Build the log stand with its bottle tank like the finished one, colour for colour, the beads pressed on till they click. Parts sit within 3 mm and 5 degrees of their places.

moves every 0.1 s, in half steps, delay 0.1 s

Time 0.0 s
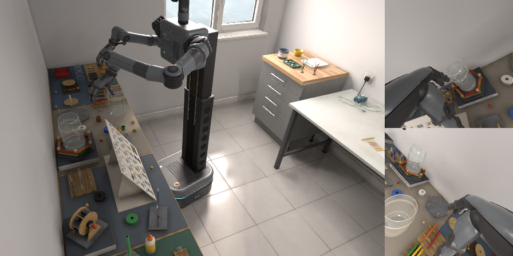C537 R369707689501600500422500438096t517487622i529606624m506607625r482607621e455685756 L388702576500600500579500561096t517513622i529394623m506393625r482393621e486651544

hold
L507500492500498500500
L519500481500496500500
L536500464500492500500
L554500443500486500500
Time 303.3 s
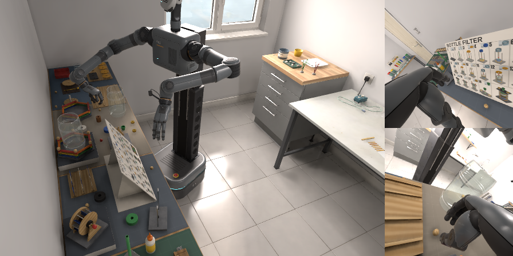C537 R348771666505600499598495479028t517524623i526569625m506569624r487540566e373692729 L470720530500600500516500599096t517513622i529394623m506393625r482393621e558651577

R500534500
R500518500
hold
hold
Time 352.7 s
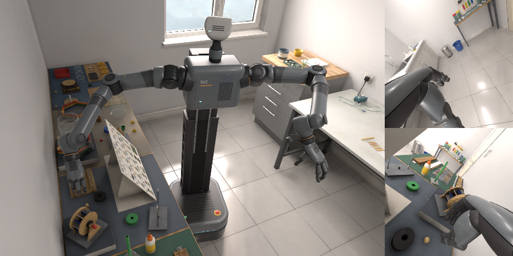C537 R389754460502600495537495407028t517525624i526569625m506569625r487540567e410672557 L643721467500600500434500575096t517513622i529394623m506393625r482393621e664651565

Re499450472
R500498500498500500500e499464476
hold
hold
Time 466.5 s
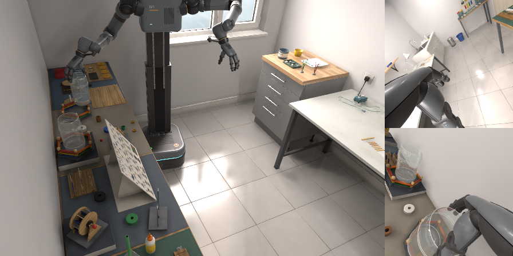C537 R325716653500600501436501423096t517489622i529602625m506602624r483594621e358678760 L564683654500600500430500572096t517513622i529394623m506393625r482393621e579613754

R442528496t501509503i500496501m500493501r500499500
R466534498
R486534499
R498534500
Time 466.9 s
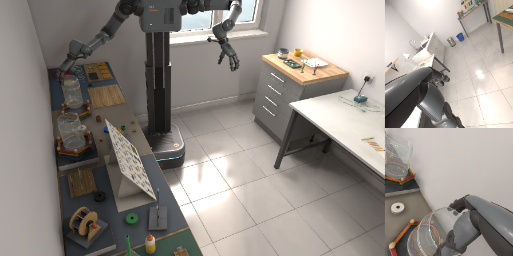C537 R314722652501600500436501423096t517488622i529602624m506601625r483594621e355676757 L564683654500600500430500572096t517513622i529394623m506393625r482393621e579613754

R500532500
R500530502
R500530500
R500528500
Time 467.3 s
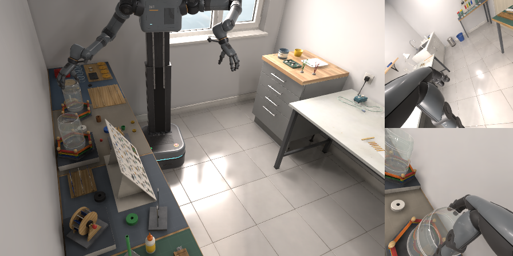C537 R313729652500600500436500423096t517488622i529602624m506601625r483594621e357678756 L564683654500600500430500572096t517513622i529394623m506393625r482393621e579613754

R500522500
R500514502
R502504500
hold
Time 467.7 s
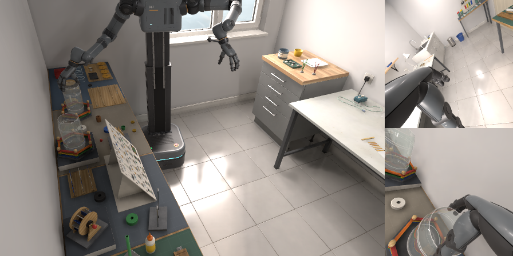C537 R313733652500600500436500423096t517488622i529602624m506601625r483594621e358679756 L564683654500600500430500572096t517513622i529394623m506393625r482393621e579613754

hold
hold
R500502498
R500506498
R500508498
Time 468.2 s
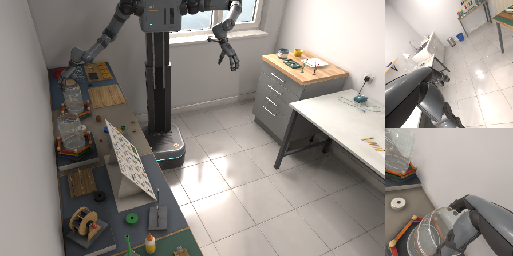C537 R314733652500600500436500423096t517488622i529602624m506601625r483594621e358679755 L564683654500600500430500572096t517513622i529394623m506393625r482393621e579613754

R500508498
R500508498
R500508500
R500510500
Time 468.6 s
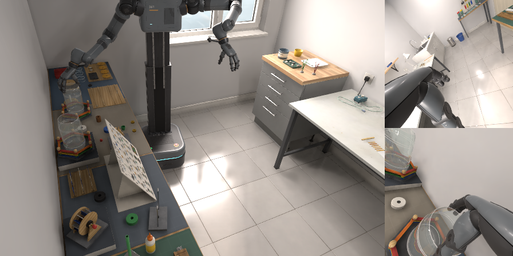C537 R313735651500600500436500423096t517488622i529602624m506601625r483594621e359680755 L564683654500600500430500572096t517513622i529394623m506393625r482393621e579613754

R500510500
R500500500
hold
hold
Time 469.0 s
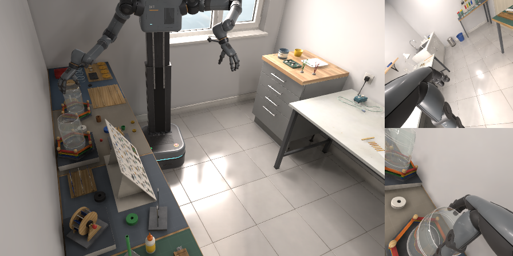C537 R314736651500600500436500423096t517488622i529602624m506601625r483594621e359680754 L564683654500600500430500572096t517513622i529394623m506393625r482393621e579613754

hold
hold
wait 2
R500502500t500508502i501497501m500494500
R500504500t500507502i500498501m500495500
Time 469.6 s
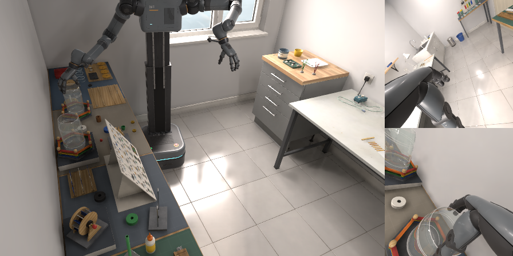C537 R314736651500600500436500423096t517488622i529602624m506601625r483594621e359680754 L564683654500600500430500572096t517513622i529394623m506393625r482393621e579613754

Rt500506502
hold
Rt500506502i500496501m500496500
hold
Rt500506502
hold
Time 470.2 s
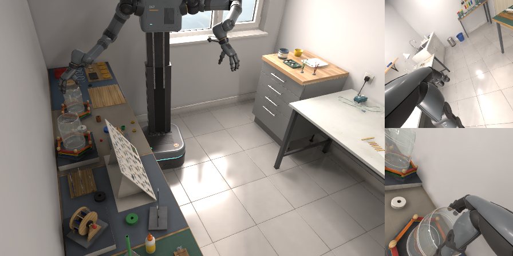C537 R314736651500600500436500423096t517487622i529603624m506601624r483594621e359680754 L564683654500600500430500572096t517513622i529394623m506393625r482393621e579613754

Rt500505501i500498500m500497500
Rt500502500i500499500m500499500
Rt500499500i500501500m500501500r500501500
Rt500498499i500502500m500501500r500502500
Rt500497499i500502500m500502500r500503500
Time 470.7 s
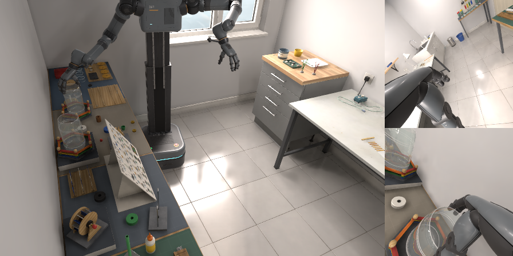C537 R313737651500600500436500423096t517486621i529604624m506602624r483594621e359680754 L564683654500600500430500572096t517513622i529394623m506393625r482393621e579613754

Rt500497499i500501500m500503500r500503500
Rt500494497i501505497m500507499r499507500
Rt500490495i501513493m500512495r498517497
Rt500494496i501510494r498517495
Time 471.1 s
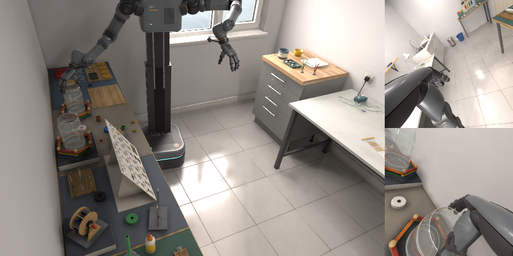C537 R314737651500600500436500423096t517480619i529608622m506608624r483601621e359680754 L564683654500600500430500572096t517513622i529394623m506393625r482393621e579613754

Rt500499499i501505497
Ri500499500
Rt500501500
Rt500501500
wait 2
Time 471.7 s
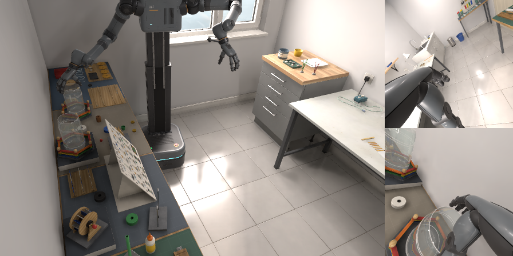C537 R314737651500600500436500423096t517479617i530615618m506616619r481616616e359680754 L564683654500600500430500572096t517513622i529394623m506393625r482393621e579613754

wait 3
R500490500
R500478500
R500466500
R500456500
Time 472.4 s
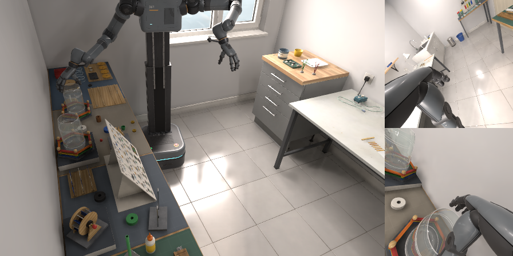C537 R314734651500600500436500423096t517479617i530615618m506616619r481616616e359680755 L564683654500600500430500572096t517513622i529394623m506393625r482393621e579613754

R500462502
R500472502
R500486500
hold
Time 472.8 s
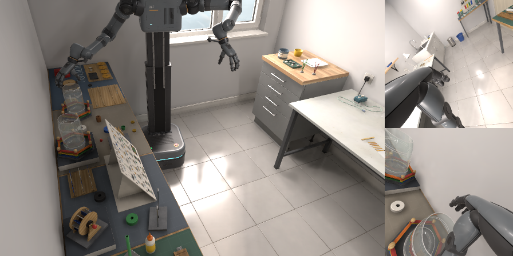C537 R314726652500600500436500423096t517479617i530615618m506616619r481616616e357678756 L564683654500600500430500572096t517513622i529394623m506393625r482393621e579613754

hold
R500482498
R504464502
R521450519
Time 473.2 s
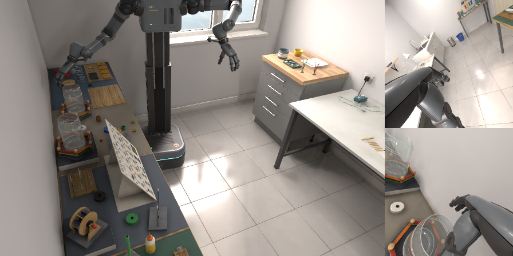C537 R314724651500600500436500423096t517479617i530615618m506616619r481616616e356678756 L564683654500600500430500572096t517513622i529394623m506393625r482393621e579613754

R540446536
R561464552
R572488560
R559500550e533494554
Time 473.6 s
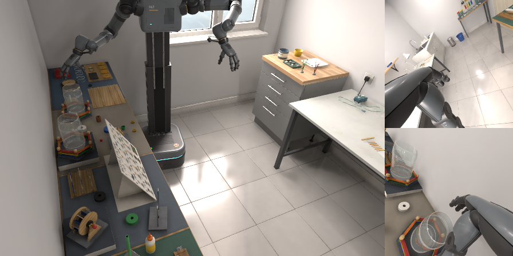C537 R324715660500600500436500423096t517479617i530615618m506616619r481616616e359676764 L564683654500600500430500572096t517513622i529394623m506393625r482393621e579613754

R538502532e520492537
R517504515
hold
hold
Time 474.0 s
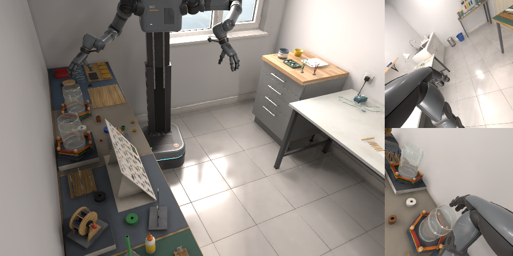C537 R331715666500600500436500423096t517479617i530615618m506616619r481616616e365675773 L564683654500600500430500572096t517513622i529394623m506393625r482393621e579613754

hold
hold
hold
hold
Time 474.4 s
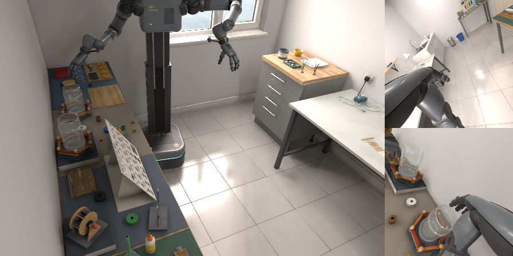C537 R331715666500600500436500423096t517479617i530615618m506616619r481616616e365675773 L564683654500600500430500572096t517513622i529394623m506393625r482393621e579613754

hold
hold
R500500500
hold
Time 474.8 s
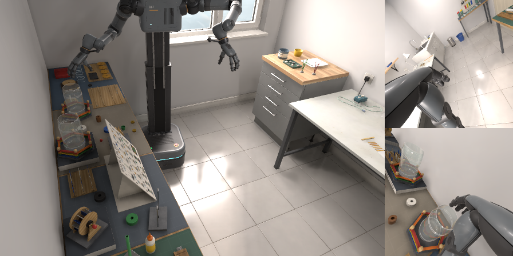C537 R331715666500600500436500423096t517479617i530615618m506616619r481616616e365675772 L564683654500600500430500572096t517513622i529394623m506393625r482393621e579613754

hold
hold
hold
hold
hold
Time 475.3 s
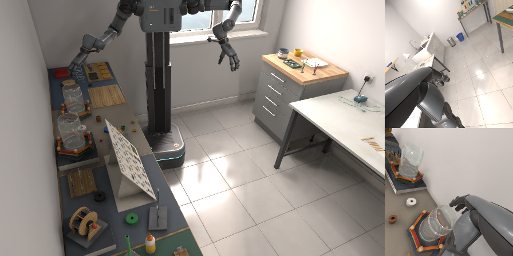C537 R331715666500600500436500423096t517479617i530615618m506616619r481616616e365675773 L564683654500600500430500572096t517513622i529394623m506393625r482393621e579613754

hold
hold
hold
hold
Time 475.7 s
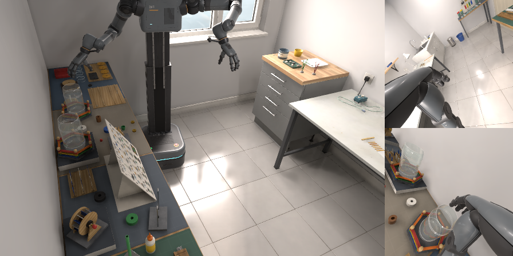C537 R331715666500600500436500423096t517479617i530615618m506616619r481616616e365675773 L564683654500600500430500572096t517513622i529394623m506393625r482393621e579613754

done
